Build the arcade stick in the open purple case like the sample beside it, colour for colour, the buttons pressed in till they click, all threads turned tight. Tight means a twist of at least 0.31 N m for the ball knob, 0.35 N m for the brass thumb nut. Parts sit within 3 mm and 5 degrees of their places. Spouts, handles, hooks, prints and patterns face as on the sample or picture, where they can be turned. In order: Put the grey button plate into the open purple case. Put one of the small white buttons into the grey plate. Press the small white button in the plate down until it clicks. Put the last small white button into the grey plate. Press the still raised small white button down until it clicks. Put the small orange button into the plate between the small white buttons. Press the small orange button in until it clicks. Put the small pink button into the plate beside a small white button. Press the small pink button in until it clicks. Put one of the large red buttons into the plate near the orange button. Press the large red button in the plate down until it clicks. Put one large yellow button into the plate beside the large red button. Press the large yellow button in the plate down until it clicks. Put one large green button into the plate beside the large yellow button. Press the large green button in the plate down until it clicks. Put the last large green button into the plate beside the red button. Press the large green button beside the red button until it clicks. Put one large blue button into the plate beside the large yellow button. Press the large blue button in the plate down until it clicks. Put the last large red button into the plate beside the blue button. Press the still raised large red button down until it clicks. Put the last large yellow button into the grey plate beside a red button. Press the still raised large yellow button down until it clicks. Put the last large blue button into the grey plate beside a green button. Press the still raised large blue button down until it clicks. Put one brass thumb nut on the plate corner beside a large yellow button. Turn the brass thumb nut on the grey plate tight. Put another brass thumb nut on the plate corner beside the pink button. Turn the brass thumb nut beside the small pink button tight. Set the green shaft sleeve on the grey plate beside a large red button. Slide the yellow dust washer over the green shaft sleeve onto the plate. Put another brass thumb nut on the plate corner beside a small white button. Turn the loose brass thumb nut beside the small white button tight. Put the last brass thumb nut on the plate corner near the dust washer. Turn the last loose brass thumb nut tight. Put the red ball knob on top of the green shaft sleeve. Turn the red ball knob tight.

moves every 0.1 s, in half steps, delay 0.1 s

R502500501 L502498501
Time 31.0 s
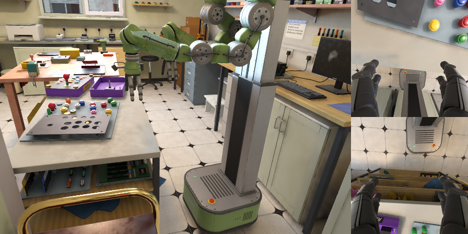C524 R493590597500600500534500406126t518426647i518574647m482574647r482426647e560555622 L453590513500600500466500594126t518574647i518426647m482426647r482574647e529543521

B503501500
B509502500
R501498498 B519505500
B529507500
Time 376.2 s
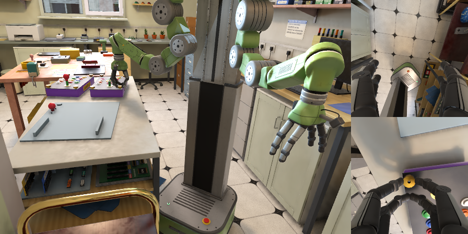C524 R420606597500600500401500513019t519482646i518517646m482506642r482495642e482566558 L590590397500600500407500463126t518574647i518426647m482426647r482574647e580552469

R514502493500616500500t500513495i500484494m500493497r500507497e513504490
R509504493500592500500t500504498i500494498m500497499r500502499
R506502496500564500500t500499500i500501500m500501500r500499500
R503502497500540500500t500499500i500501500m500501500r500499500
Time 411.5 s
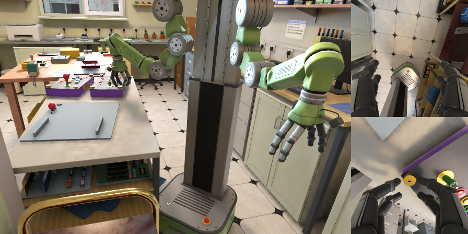C524 R422606596507599513412500548037t518474647i518527646m482526646r482475646e482571557 L590590397500600500407500463126t518574647i518426647m482426647r482574647e580553469

R494486498497498501500
R487476490496492500500t501503500i500498500m500498500r500502500
R472478475496480500500t501504499i500495499m500495499r500505499
R454488456494470498500t500515496i500480494m500480494r500520494
R432494440494458498500t500501500i500499500m500499500r500501500
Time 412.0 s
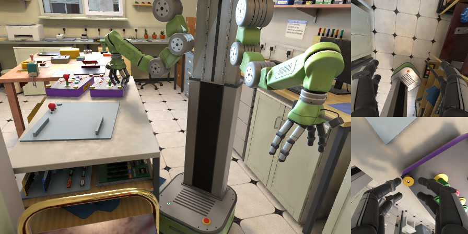C524 R419602594506599511409501542033t519476647i518525646m482524646r482476646e481568557 L590590397500600500407500463126t518574647i518426647m482426647r482574647e580553469

R418500428493450497500i500502502
R409504422492446499500i500508503m500509503
R408506419492444499500r500495502
R408506419494444499500r500498501
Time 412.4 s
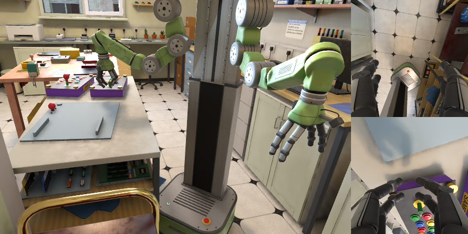C524 R403602579505599509401504510028t518478646i518522646m482522646r482479646e471566557 L590590397500600500407500463126t518574647i518426647m482426647r482574647e580553469

R409506418494444499500
R409504418493444501500
R409504418493442501500
R410504420493442501500
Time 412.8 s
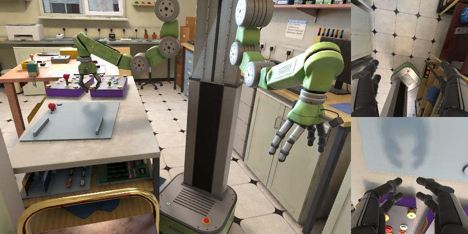C524 R385604562504600506405506471029t518477647i518523646m482523646r482477647e455564555 L590590397500600500407500463126t518574647i518426647m482426647r482574647e580553469

R410506420493444501500
R408506419493444501500
R410504420494444504500
R420504429494450504500
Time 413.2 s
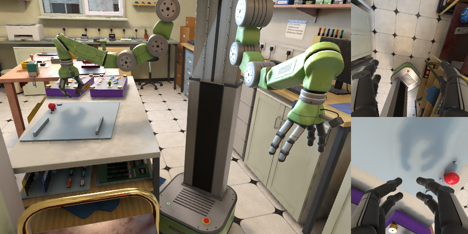C524 R366605545503600504424505435029t518477647i518523646m482523646r482477647e439559549 L590590397500600500407500463126t518574647i518426647m482426647r482574647e580553469

R431504438494456504500
R446504453496466505500
R460504466496474505500
R479506482496486505500
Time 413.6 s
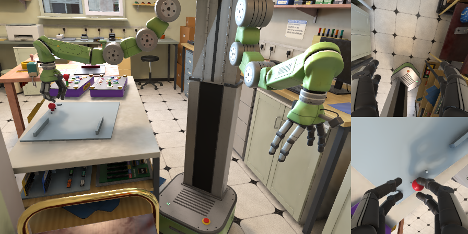C524 R351607531502600502448502415029t518477647i518523646m482523646r482477647e426550543 L590590397500600500407500463126t518574647i518426647m482426647r482574647e580553469

R492504494
hold
hold
hold
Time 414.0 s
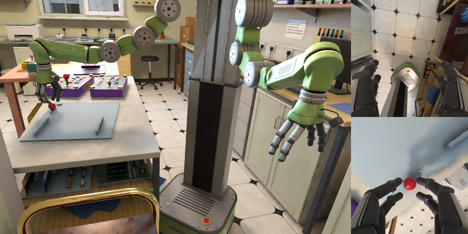C524 R348608528500600500453500412029t518477647i518523646m482523646r482477647e424548542 L590590397500600500407500463126t518574647i518426647m482426647r482574647e580553469

R502500501500498500500
hold
hold
hold
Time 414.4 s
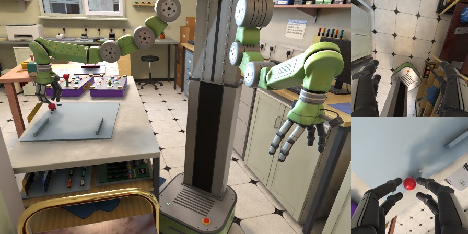C524 R348608528500600500454500411029t518477647i518523646m482523646r482477647e424548542 L590590397500600500407500463126t518574647i518426647m482426647r482574647e580553469

hold
R503496503
R504494502
R504496502
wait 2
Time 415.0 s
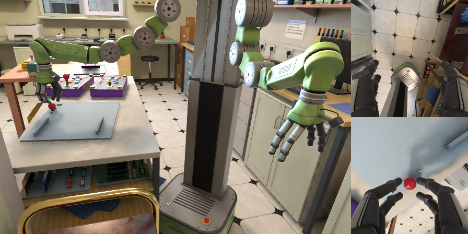C524 R348608529500600500454500411029t518477647i518523646m482523646r482477647e424548542 L590590397500600500407500463126t518574647i518426647m482426647r482574647e580553469

hold
R502508501e498514499
R502520501
R504528502
R502522501t500503500i500497500m500498500r500503500
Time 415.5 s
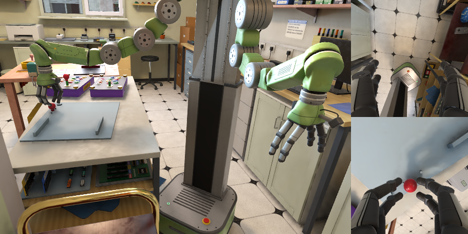C524 R348611529500600500454500411029t518477647i518523646m482523646r482477647e424551542 L590590397500600500407500463126t518574647i518426647m482426647r482574647e580554469

R504520502t500505500i500495500m500495500r500505500
R502512501t500505500r500505500
R502504501t500505500i500495500m500495500r500505500
Rt500505500i500495500m500495500r500505500
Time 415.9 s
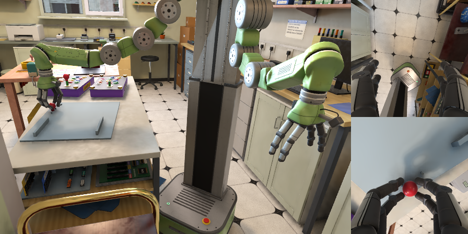C524 R348615529500600500454500411020t518482647i518519647m482519646r482481647e424551542 L590590397500600500407500463126t518574647i518426647m482426647r482574647e580553469

Rt500505500i500495500m500495500r500505500
Rt500505500i500495500m500495500r500505500
Rt500502499i500497499m500497499r500504499
Rt500505497i500492496m500492496r500508496
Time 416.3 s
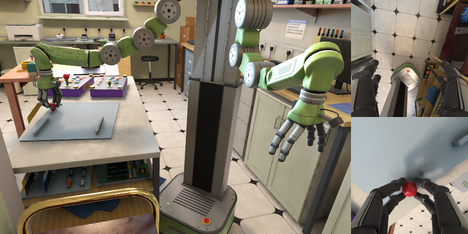C524 R348615529500600500454500411013t519486647i518515647m482516647r482485647e424551542 L590590397500600500407500463126t518574647i518426647m482426647r482574647e580553469

R504496502t500508496i500487494m500487494r500513494
R505482504500498500500r500513494
R509466510500492500500r500512495
R524458530500472500500
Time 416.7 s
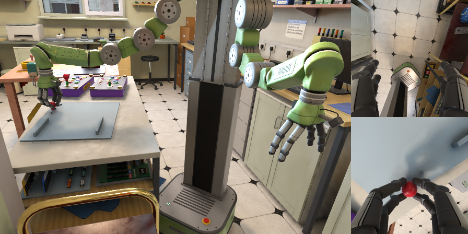C524 R348613529500600500455500411010t519487646i518513646m482514645r482486646e424551542 L590590397500600500407500463126t518574647i518426647m482426647r482574647e580553469

R541458552500450500500
R560464578500426500500
R572468596500408500500
R581472606501398498500
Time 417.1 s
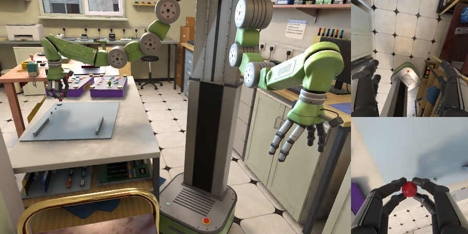C524 R357605541499600500493500400010t519487646i518513646m482514645r482486646e431556547 L590590397500600500407500463126t518574647i518426647m482426647r482574647e580553469

R582472609501394498500
R582474609501394498500
R580474608503394499500
R580472608503394499500
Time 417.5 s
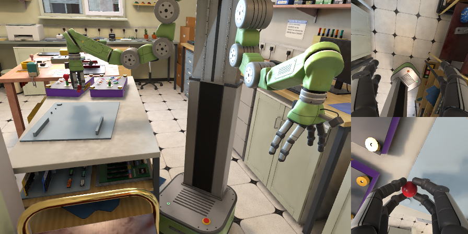C524 R373599563499600499562500422010t519487646i518513646m482514645r482486646e446558556 L590590397500600500407500463126t518574647i518426647m482426647r482574647e580553469

R582472609503394497500
R582472609502394496500
R581474606501396498500
R573476599501404498500
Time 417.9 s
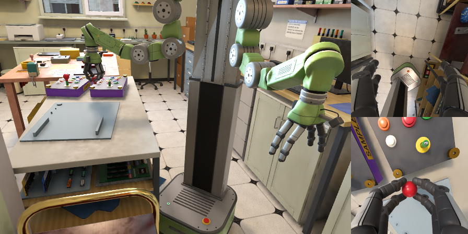C524 R391593587499600499600501494010t519487646i518513646m482514645r482486646e461551563 L590590397500600500407500463126t518574647i518426647m482426647r482574647e580553469

R562482583503418499500e530482515
R548492566503436499500e518498514
R536502548501454498500e513506510
R520508528501474498500
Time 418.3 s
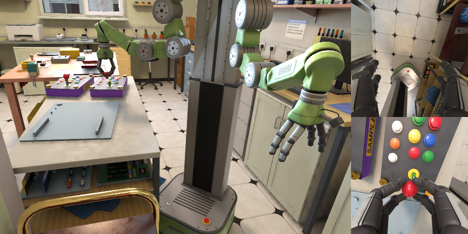C524 R401591601500600500592501540010t519487646i518513646m482514645r482486646e466549566 L590590397500600500407500463126t518574647i518426647m482426647r482574647e580554469

R508510512
hold
hold
hold
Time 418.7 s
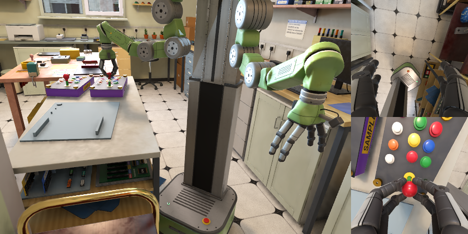C524 R402592603500600500590500544010t519487646i518513646m482514645r482486646e467550566 L590590397500600500407500463126t518574647i518426647m482426647r482574647e580554469

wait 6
R500500500
hold
hold
hold
R502500501
R500502500
hold
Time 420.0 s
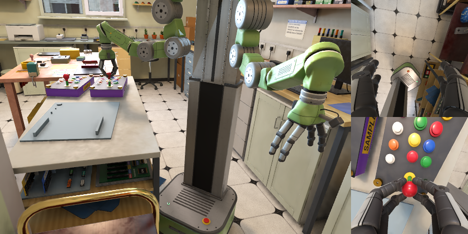C524 R402593602500600500590500544010t519487646i518513646m482514645r482486646e467550566 L590590397500600500407500463126t518574647i518426647m482426647r482574647e580554469

R502502501
R502506501
R502512501
R501510503
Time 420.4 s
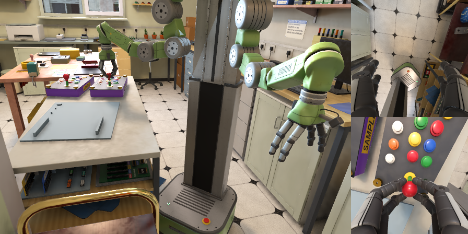C524 R402594602500600500590500544010t519487646i518513646m482514645r482486646e467551566 L590590397500600500407500463126t518574647i518426647m482426647r482574647e580554469

R501506503
hold
hold
R501500503500544500500
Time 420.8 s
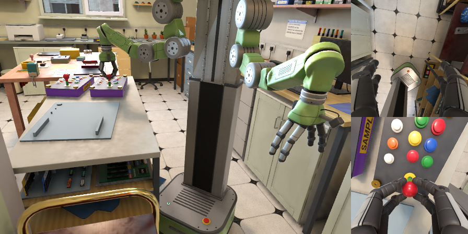C524 R402595602500600500590500544010t519488646i518513646m482514645r482487646e467552566 L590590397500600500407500463126t518574647i518426647m482426647r482574647e580554469

R501500503500590500500
R499500502500614500500
R499500502500614500500e497508501
R501500503500614500500e500498500
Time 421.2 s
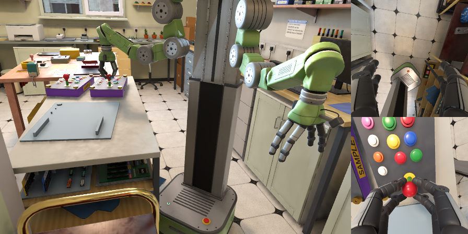C524 R402595602500600500599500485010t519488646i518513646m482514646r482487646e466555566 L590590397500600500407500463126t518574647i518426647m482426647r482574647e580554469

R501500503500616500500e500498500
R499500502500616500500e500500500
R499500502500614500500t499507497i501489496m501489496r501510496e500500500
R501500503499614502500e500500500
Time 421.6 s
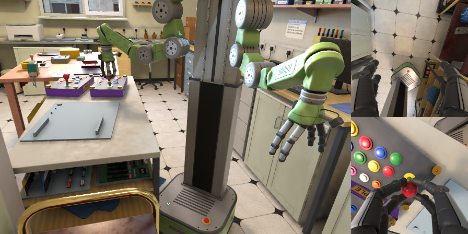C524 R402595602500600500557500418010t519488646i518513646m482514645r482487646e466554566 L590590397500600500407500463126t518574647i518426647m482426647r482574647e580554469

R501500503499616502500e500502500
R499500502500616500500e500500500
R499500502500616500500e497498501
R499500502500616500500
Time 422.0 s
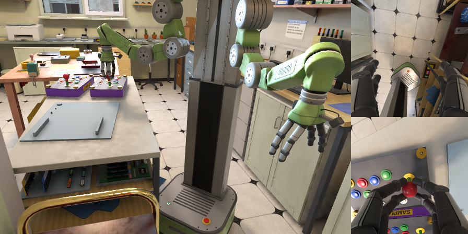C524 R402595602500600500479500402010t519488646i518513646m482514646r482487646e466555566 L590590397500600500407500463126t518574647i518426647m482426647r482574647e580553469

R499500502500614500500e499504502
R499500502500614500500e500500500
R499500502499616502500e503498499
R501500503499616502500e502502501
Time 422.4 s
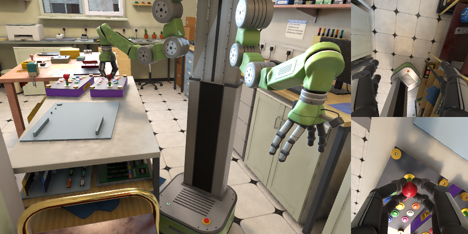C524 R402595602500600500410500457010t519487646i518513646m482514645r482487646e466555566 L590590397500600500407500463126t518574647i518426647m482426647r482574647e580553469

R501500503500614500500e500502500
R501502503500616500500e500500500
R501500503500616500500e500500500
R501500503499616502500e500502500
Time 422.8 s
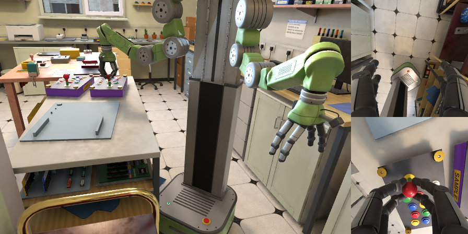C524 R402595602500600500404500527010t519487646i518513646m482514645r482487646e466555566 L590590397500600500407500463126t518574647i518426647m482426647r482574647e580553469

R501502503500610500500t500506497i501492497m501492497r501508497e500504500
R501500503500588500500t500502499i500497499m500497499r500503499
R501500503500564500500t500499500i500501500m500501500r500499500
R501500503500538500500t500499500i500501500m500501500r500499500
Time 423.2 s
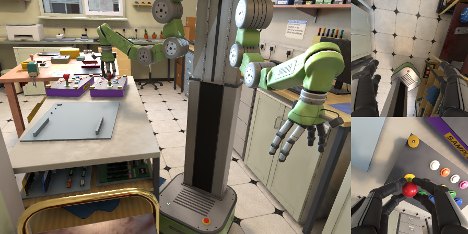C524 R402595602500600500443500582011t519487646i518513646m482514646r482486646e466556567 L590590397500600500407500463126t518574647i518426647m482426647r482574647e580553469

R501502503500522500500t500498500i500502500m500502500r500498500
Rt500498500i500503500m500503500r500498500
R502500501t500494500i500507500m500507500r500494500
Rt499486500i500515500m500513500r500486500
